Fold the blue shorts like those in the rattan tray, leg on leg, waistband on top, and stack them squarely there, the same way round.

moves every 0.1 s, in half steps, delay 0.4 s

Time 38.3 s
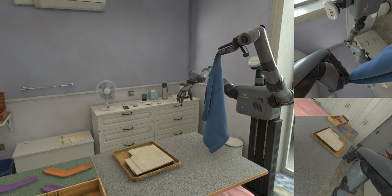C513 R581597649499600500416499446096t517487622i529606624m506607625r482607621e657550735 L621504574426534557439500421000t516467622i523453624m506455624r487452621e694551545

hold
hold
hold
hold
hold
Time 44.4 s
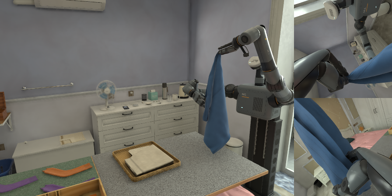C513 R612588593583538460457500410064t517507623i527587625m506587625r484587621e620599712 L621504574426534557439500421000t516467622i523453624m506455624r487452621e694551545

hold
hold
hold
hold
hold
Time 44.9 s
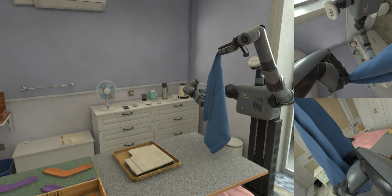C513 R612588593583538460457500410064t517507623i527587625m506587625r484587621e620599712 L621504574426534557439500421000t516467622i523453624m506455624r487452621e694551545

hold
hold
hold
hold
hold
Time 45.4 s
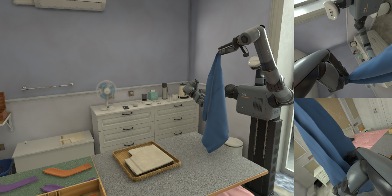C513 R612588593583538460457500410064t517507623i527587625m506587625r484587621e620599712 L621504574426534557439500421000t516467622i523453624m506455624r487452621e694551545

hold
hold
hold
hold
hold
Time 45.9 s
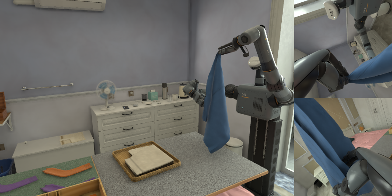C513 R612588593583538460457500410064t517507623i527587625m506587625r484587621e620599712 L621504574426534557439500421000t516467622i523453624m506455624r487452621e694551545

hold
hold
hold
hold
hold
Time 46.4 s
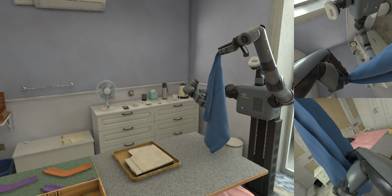C513 R612588593583538460457500410064t517507623i527587625m506587625r484587621e620599712 L621504574426534557439500421000t516467622i523453624m506455624r487452621e694551545

hold
hold
hold
hold
hold
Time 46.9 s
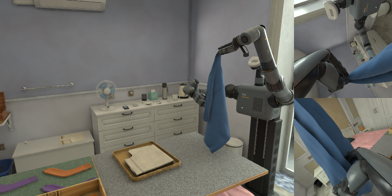C513 R612588593583538460457500410064t517507623i527587625m506587625r484587621e620599712 L621504574426534557439500421000t516467622i523453624m506455624r487452621e694551545

hold
hold
hold
hold
hold
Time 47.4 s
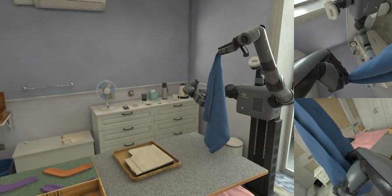C513 R612588593583538460457500410064t517507623i527587625m506587625r484587621e620599712 L621504574426534557439500421000t516467622i523453624m506455624r487452621e694551545

hold
hold
Rt500506500i500495500m500495500r500495500
hold
Rm500495500r500495500
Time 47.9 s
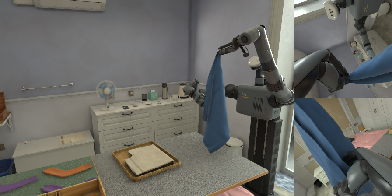C513 R612588593583538460457500410064t517507623i527587625m506587625r484587621e620599712 L621504574426534557439500421000t516467622i523453624m506455624r487452621e694551545

Rt500505500i500495500m500495500r500495500
Ri500495500m500495500r500495500
Rt500504500i500495500m500495500r500495500
Rt500504500i500495500m500495500r500495500
Rt500504500i500495500m500495500r500495500
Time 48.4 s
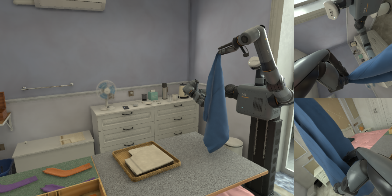C513 R612588593583538460457500410053t517512623i527583625m506582625r484582621e620599712 L621504574426534557439500421000t516467622i523453624m506455624r487452621e694551545

Ri499495500m500495500r500495500
Rt500504500i499494500m500495500r500495500
Rt500504500i499495500m500495500r500495500
Rt500504500i499494500m500495500r500495500
Rt500504500i499494500m500495500r500495500
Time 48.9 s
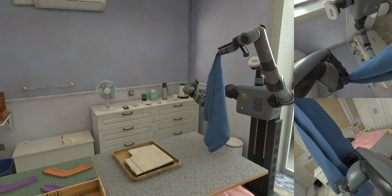C513 R612588593583538460457500410039t517518623i526575625m506574625r485574621e620599712 L621504574426534557439500421000t516467622i523453624m506455624r487452621e694551545

Rt500504500i499494500m500495500r500495500
Rt500504500i499494500m500495500r500495500
Rt500504500i499494500m500495500r500494500
Rt500504500i499494500m500495500r500494500
Rt500505500i499494500m500495500r501494500
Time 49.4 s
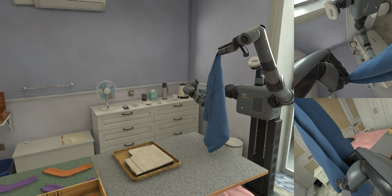C513 R612588593583538460457500410026t517523623i525566625m506566625r486567621e620599712 L621504574426534557439500421000t516467622i523453624m506455624r487452621e694551545

Rt500505500i499493500m500494500r501494500
Rt500505500i499493500m500494500r501494500
Rt500505500i499493499m500494500r501494500
Rt500505500i499494499m500494500r501494500
Rt500505500m500494500r501494499
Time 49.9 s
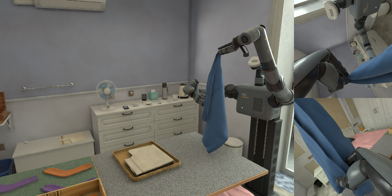C513 R612588593583538460457500410011t517529624i524557625m506558625r486558621e620599712 L621504574426534557439500421000t516467622i523453624m506455624r487452621e694551545

Rt500507500
Rt500508499m500497499
Rt501514495i499492497m500495497
Rt503527489i499484493m500491495
Rt505538481i498477489m500487493
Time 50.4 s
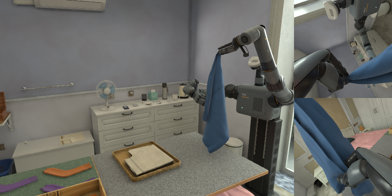C513 R612588593583538460457500410000t517534624i524551625m506550626r487549621e620599712 L621504574426534557439500421000t516467622i523453624m506455624r487452621e694551545

Rt505537482
hold
hold
hold
hold
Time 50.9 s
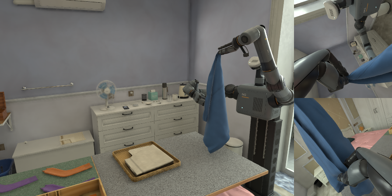C513 R612588593583538460457500410000t516536624i524550625m506549625r487547621e620599712 L621504574426534557439500421000t516467622i523453624m506455624r487452621e694551545

hold
hold
hold
hold
hold
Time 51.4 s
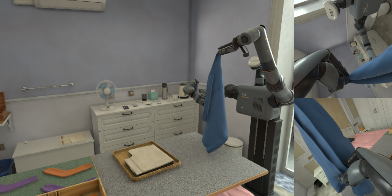C513 R612588593583538460457500410000t516536624i524550625m506549625r487547621e620599712 L621504574426534557439500421000t516467622i523453624m506455624r487452621e694551545

hold
hold
hold
hold
hold
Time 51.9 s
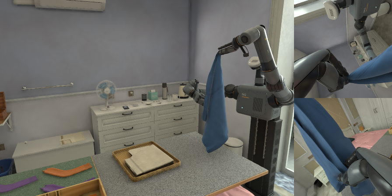C513 R612588593583538460457500410000t516536624i524550625m506549625r487547621e620599712 L621504574426534557439500421000t516467622i523453624m506455624r487452621e694551545

hold
hold
hold
hold
hold
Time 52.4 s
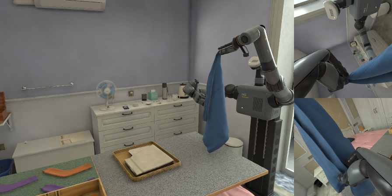C513 R612588593583538460457500410000t516536624i524550625m506549625r487547621e620599712 L621504574426534557439500421000t516467622i523453624m506455624r487452621e694551545

hold
hold
hold
hold
hold
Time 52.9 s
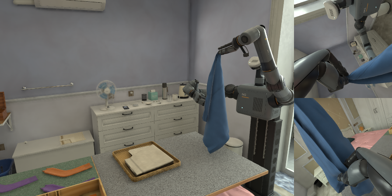C513 R612588593583538460457500410000t516536624i524550625m506549625r487547621e620599712 L621504574426534557439500421000t516467622i523453624m506455624r487452621e694551545

R498498501501502502500 L503498497502496499500
R494494502502504504500 L504500494504490498500
R493492503502504506500 L504502490505482496500
R491490504502504510500 L505504485509478494500
R489486505503506512500 L506504483510474494500
R489484505505506511500 L507506480511472491500e527532459
R488484507505506511500 L507508480511472491500
R488484507503506512500 L508508482512472493500
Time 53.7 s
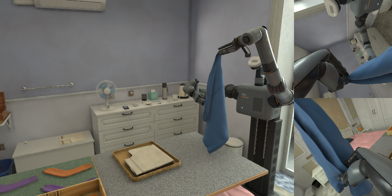C513 R611587594582540459455500411000t516536624i524550625m506549625r487547621e620598712 L621504573422535552445503416000t516467622i523453624m506455624r487452621e695554542

R488484507503506512500 L506508483512470493500
R486484508505506511500 L505508481510470492500
R485484506505506513500 L505508481510472492500
R485482506505506513500 L506508483512472493500
R486482508505506511500 L507510480512470493500
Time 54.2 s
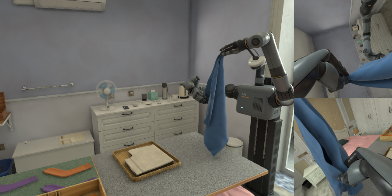C513 R607584595575550456450498413000t516536624i524550625m506549625r487547621e621593714 L622506567413536535469516406000t516467622i523453624m506455624r487452621e701563532

R486480508503506512500 L507510480510470492500
R486480508503506514500 L505510481510470492500
R488480507505508511500 L505510481511470491500e536502483
R485480506505508511500 L505512481511472491500e537498485
R487480505503506512500 L505512481510472494500e538496487
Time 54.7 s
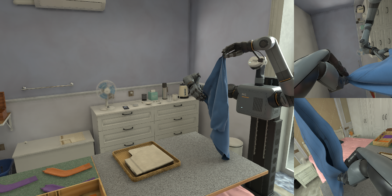C513 R603579597566560454446496416000t516536624i524550625m506549625r487547621e621589714 L623509561410541514498527404000t516467622i523453624m506455624r487452621e709569525

R487478505503506514500 L502512480510470494500e530500490
R485476506505506513500 L503514481511470491500e531494492
R485476506505506511500 L503514481511470491500e527492493
R485478506505506511500 L503514481510470492500
R487476505503506512500 L503514481510470492500
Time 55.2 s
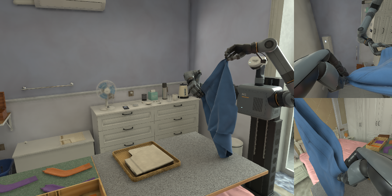C513 R599575598556568453441492419000t516536624i524550625m506549625r487547621e621584715 L624513554412548493526536410000t516467622i523453624m506454624r487452621e719569520

R487476505503506512500 L503514481511470491500
R489476505505508511500 L501514482511470491500
R489474505505508513500 L501516482510470492500
R489474505503506514500 L501516482510470492500
R488474503503506512500 L501516482511472491500
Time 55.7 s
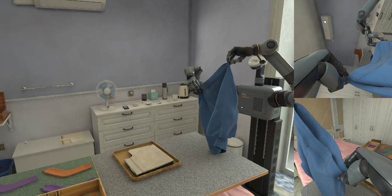C513 R594569600545576453438488422000t516536624i524550625m506549625r487547621e621580714 L625517548421556475553541426000t516467622i523453624m506454624r487452621e726568519

R488474503505506511500 L500516483512474493500
R487476501505506511500 L500516483513476495500
R489476500503506512500 L500516483514476497500
R491474499503506514500 L500516483514478497500
R492474501505506513500 L500516485516480496500
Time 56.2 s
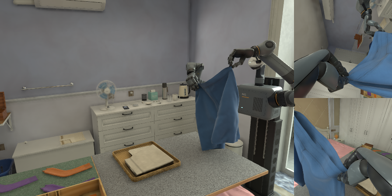C513 R590562601533582453435484426000t516537624i524550625m506549625r487547621e620576712 L626522543435566462574543448000t516466622i523453624m506454624r487452621e728565519

R491474499505506511500 L500516485516480496500
R491476499505508511500 L500516485514478497500
R491474499503508512500 L498516484513478495500
R491474499503506512500 L498516486516480496500
R490476497503506514500 L498516486516480496500
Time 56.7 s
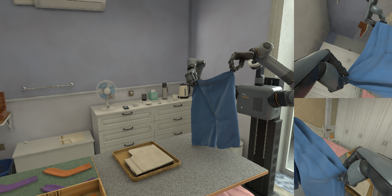C513 R587556601521587455433480429000t516537624i524550625m506549625r487547621e619573709 L626527538446574459584545471000t516466622i523453624m506454624r487452621e728565519

R492476497505506513500 L496516484516478496500
R494476496505506511500 L497514486516478496500
R494478496503506512500 L497514486514478497500
R492478497503506512500 L497514488514480497500
R492476497505506513500 L497514488516480496500
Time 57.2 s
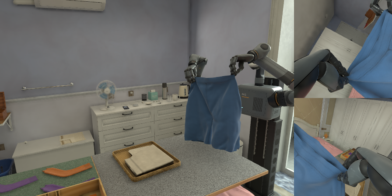C513 R584550600509590458431475432000t516537624i524550625m506549625r487547621e619570706 L626532534457581460590544494000t516466622i523453624m506454624r487452621e726564519

R493478494505506513500 L497514486516478496500e491490506
R495480493503506512500 L497512488514480497500
R496484495502506510500 L498508490512484497500
R497486497503504507500 L497506493509488496500
R497490499502502506500 L498504494506490498500
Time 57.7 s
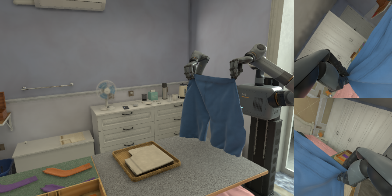C513 R581544599497592461430470435000t516537624i524550625m506549625r487547621e618566701 L625536530468588465590540518000t516466622i523453624m506454624r487452621e723564521

R500494500
L503500501500498500500
L503500501
hold
hold
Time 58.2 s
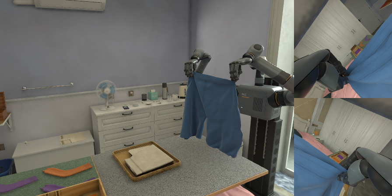C513 R579540598487593464430466437000t516537624i524550625m506549625r487547621e617564698 L624539528475592471587535535000t516466622i523453624m506454624r487452621e721562522

hold
hold
hold
hold
hold
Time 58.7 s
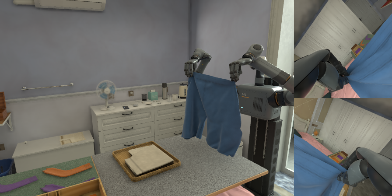C513 R579540598487593464430466437000t516537624i524550625m506549625r487547621e617564698 L624539528475592471587535536000t516466622i523453624m506454624r487452621e721562522

hold
hold
hold
hold
hold
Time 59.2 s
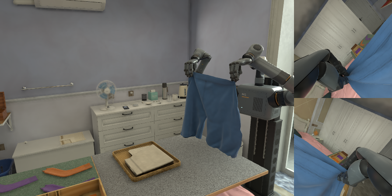C513 R579540598487593464430466437000t516537624i524550625m506549625r487547621e617564698 L624539528475592471587535536000t516466622i523453624m506454624r487452621e721562522

hold
hold
hold
hold
hold
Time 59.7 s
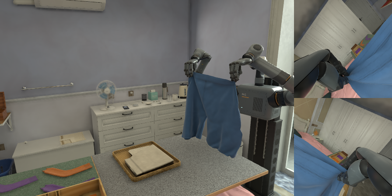C513 R579540598487593464430466437000t516537624i524550625m506549625r487547621e618564698 L624539527475592471587535536000t516466622i523453624m506454624r487452621e721562522

hold
hold
hold
hold
hold
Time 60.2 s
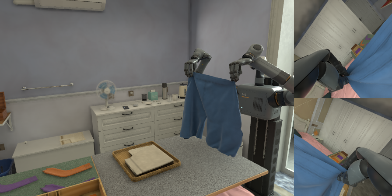C513 R579540598487593464430466437000t516537624i524550625m506549625r487547621e618564698 L624539528475592471587535536000t516466622i523453624m506454624r487452621e721562522

hold
hold
hold
hold
hold
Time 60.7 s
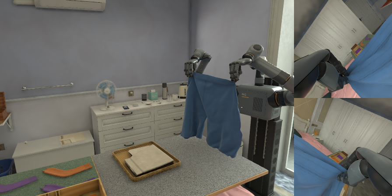C513 R579540598487593464430466437000t516537624i524550625m506549625r487547621e618564698 L624539528475592471587535536000t516466622i523453624m506454624r487452621e721562522

hold
hold
hold
hold
hold
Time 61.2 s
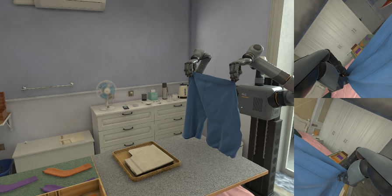C513 R579540598487593464430466437000t516537624i524550625m506549625r487547621e617564698 L624539528475592471587535536000t516466622i523453624m506454624r487452621e721562522

hold
hold
hold
hold
hold
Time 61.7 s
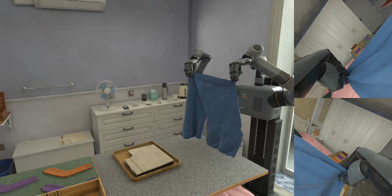C513 R579540598487593464430466437000t516537624i524550625m506549625r487547621e618564698 L624539528475592471587535536000t516466622i523453624m506454624r487452621e721562522

hold
hold
hold
hold
hold
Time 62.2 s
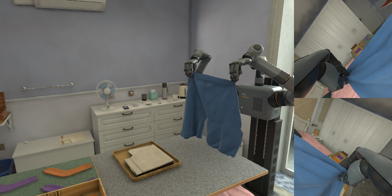C513 R579540598487593464430466437000t516537624i524550625m506549625r487547621e618564698 L624539528475592471587535536000t516466622i523453624m506454624r487452621e721562522

hold
hold
hold
hold
hold
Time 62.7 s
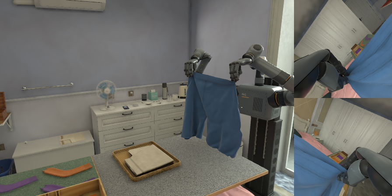C513 R579540598487593464430466437000t516537624i524550625m506549625r487547621e618564698 L624539528475592471587535536000t516466622i523453624m506454624r487452621e721562522

hold
hold
hold
hold
hold
hold
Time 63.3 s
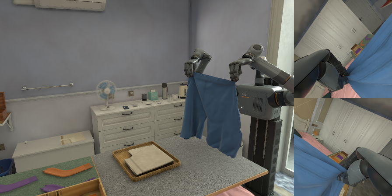C513 R579540598487593464430466437000t516537624i524550625m506549625r487547621e618564698 L624539528475592471587535536000t516466622i523453624m506454624r487452621e721562522

hold
hold
hold
hold
hold
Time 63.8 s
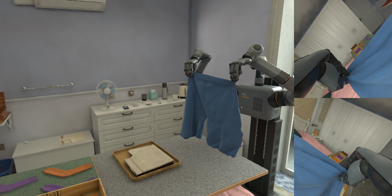C513 R579540598487593464430466437000t516537624i524550625m506549625r487547621e618564698 L624539528475592471587535536000t516466622i523453624m506454624r487452621e721562522

hold
hold
hold
hold
hold
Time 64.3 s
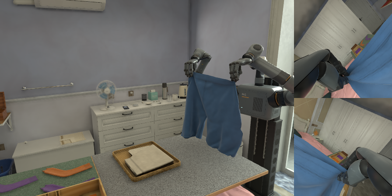C513 R579540598487593464430466437000t516537624i524550625m506549625r487547621e618564698 L624539528475592471587535536000t516466622i523453624m506454624r487452621e721562522

hold
hold
hold
hold
hold
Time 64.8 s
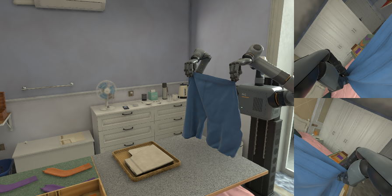C513 R579540598487593464430466437000t516537624i524550625m506549625r487547621e618564698 L624539528475592471587535536000t516466622i523453624m506454624r487452621e721562522

hold
hold
hold
hold
hold
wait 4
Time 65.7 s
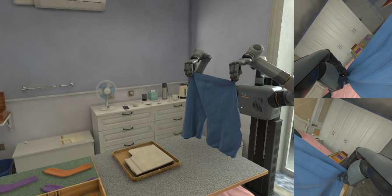C513 R579540598487593464430466437000t516537624i524550625m506549625r487547621e618564698 L624539528475592471587535536000t516466622i523453624m506454624r487452621e721562522

hold
hold
hold
hold
hold
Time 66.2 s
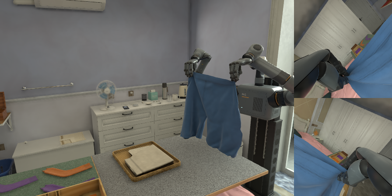C513 R579540598487593464430466437000t516537624i524550625m506549625r487547621e618564698 L624539528475592471587535536000t516466622i523453624m506454624r487452621e721562522

hold
hold
hold
hold
hold
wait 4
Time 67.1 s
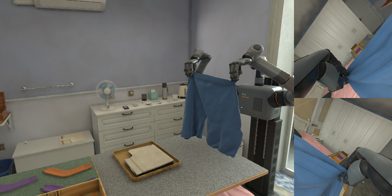C513 R579540598487593464430466437000t516537624i524550625m506549625r487547621e618564698 L624539528475592471587535536000t516466622i523453624m506454624r487452621e721562522

hold
hold
hold
hold
hold
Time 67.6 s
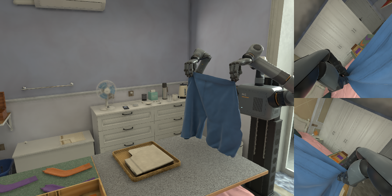C513 R579540598487593464430466437000t516537624i524550625m506549625r487547621e618564698 L624539528475592471587535536000t516466622i523453624m506454624r487452621e721562522

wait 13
R504498509500502500500 L504496509502500499500
R510496520502502499500e507494517 L508496520503502497500
R516494534506502498500e512488523 L515494533505504496500
R523492545507502497500 L521492541507504495500
R527490551508502499500 L524492549509504494500
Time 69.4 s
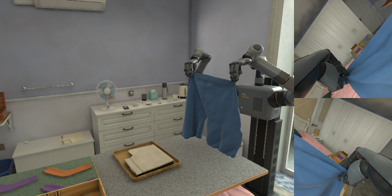C513 R579540598487593464430466437000t516537624i524550625m506549625r487547621e618564698 L624539528475592471587535536000t516466622i523453624m506454624r487452621e721562522

R531490554510502498500 L528492553510506492500
R533492554511502495500 L531494554510506492500
R534492553511504495500 L532494552510506492500
R536492552512504497500 L533496549510506492500
R537494550512502497500 L534494547510506492500e512480504
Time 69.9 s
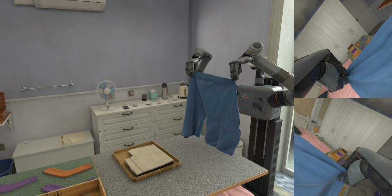C513 R584539607487594469429470437000t516537624i524550625m506549625r487547621e620562705 L628538537478595476589530534000t516466622i523453624m506454624r487452621e720561523

R539496547509502496500 L535496544510506492500e525472503
R540496546509504496500 L539496542510506492500e531472502
R541496544511504495500 L540498540510506492500e531476502
R542498539511502495500 L540498535510506492500e524484501
R543498537512502497500 L541498533511506491500e526486500
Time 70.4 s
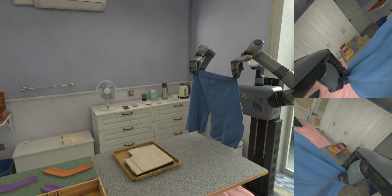C513 R593538622489597479426478436000t516537624i524550625m506549625r487547621e625560712 L636537551484598486593520531000t516466622i523453624m506454624r487452621e720557524

R545498536512502497500 L545498531509508490500e533482502
R548498534511502495500 L551500531507508486500e529484503
R550498534512500493500 L557502533507508484500e528482504
R555500534513496488500 L558504532504510483500e532482504
R560504532514492486500 L560508530503510481500e530484505
